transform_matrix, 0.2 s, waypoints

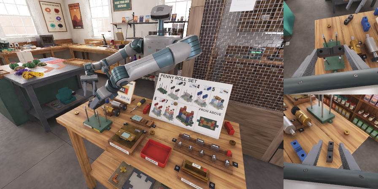R 657 -252 82, 52 61 -60, 76 -65 0, 52. L 768 46 170, 9 -69 -72, -99 -13 0, 80. Base. Camera 1098 618 538, -69 -55 -46, -62 78 -1
right matrix: 0.390 0.760 0.520 0.657 0.454 -0.650 0.609 -0.252 0.801 -0.001 -0.599 0.082; gripper: 0.052
left matrix: 0.095 -0.991 0.095 0.768 -0.714 -0.134 -0.687 0.046 0.694 -0.002 -0.720 0.170; gripper: 0.080
base: 0.000 0.000 0.000

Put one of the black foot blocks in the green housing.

right matrix: 0.390 0.760 0.520 0.657 0.455 -0.650 0.609 -0.252 0.801 -0.001 -0.599 0.082
left matrix: 0.095 -0.991 0.095 0.766 -0.713 -0.134 -0.688 0.052 0.695 -0.002 -0.719 0.165; gripper: 0.069
